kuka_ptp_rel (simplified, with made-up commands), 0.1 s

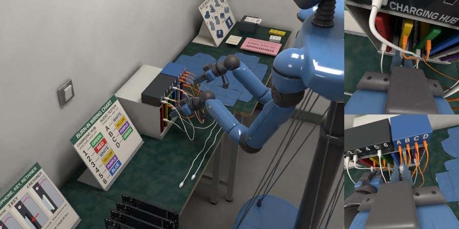R joints -10 4 130 -8 -84 8, 565 -160 252, 77 0 -64, 0 -100 0, 11. L joints -33 15 88 -28 -62 37, 629 -26 116, 77 0 -64, 0 -100 0, 11. Torso joints 677. Base. Camera -48 1467 1395, 33 -71 -62, -91 -41 -1

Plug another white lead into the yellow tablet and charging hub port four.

R: GRIP(0.1)
L: GRIP(0.0)
